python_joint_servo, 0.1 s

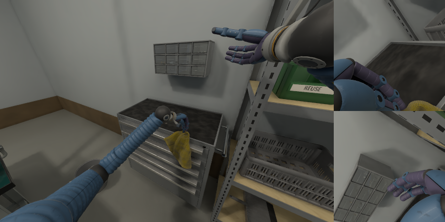R joints 92 38 -47 137 -141 90 -6, 563 -25 1442, 57 80 15, 79 -50 -36, 116, tips 15 -27 139, 23 111 142, 6 111 142, -11 111 137. L joints 43 31 -30 116 45 -74 22, 730 98 949, 19 -27 -95, -84 45 -29, 3, tips 12 -26 145, 21 -43 143, 6 -45 144, -10 -42 138. Torso joints 337. Head 17 24. Camera 108 28 1412, 85 27 -46, 30 -95 -2
right.servo_j([1.613, 0.666, -0.828, 2.391, -2.460, 1.562, -0.099])
right.gripper.move(0.116)
right.move_thumb(0.015, -0.027, 0.139)
right.move_index(0.023, 0.111, 0.142)
right.move_middle(0.006, 0.111, 0.142)
right.move_ring(-0.011, 0.111, 0.137)
left.servo_j([0.754, 0.537, -0.531, 2.026, 0.777, -1.292, 0.383])
left.gripper.move(0.003)
left.move_thumb(0.012, -0.026, 0.145)
left.move_index(0.021, -0.043, 0.143)
left.move_middle(0.006, -0.045, 0.144)
left.move_ring(-0.010, -0.042, 0.138)
torso.move(0.337)
head.move(0.301, 0.422)

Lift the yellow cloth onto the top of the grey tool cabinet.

left.servo_j([0.789, 0.500, -0.550, 1.928, 0.769, -1.253, 0.342])
left.gripper.move(0.000)
left.move_thumb(0.016, -0.057, 0.141)
left.move_index(0.018, -0.026, 0.134)
left.move_middle(0.006, -0.034, 0.137)
head.move(0.302, 0.423)
